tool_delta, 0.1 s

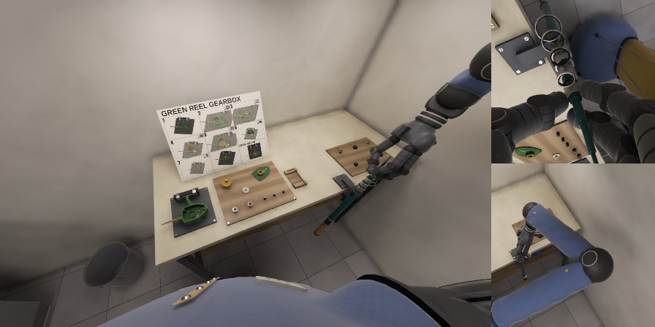R 441 439 350, -39 89 -22, -1 -25 -97, 4, tips 0 -16 176, 15 16 179, -15 4 176. Base. Camera 592, 0 75 66, 100 1 0

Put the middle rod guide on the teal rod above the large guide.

R502499504500500500496t500506497i500489496m500499500 B500500500
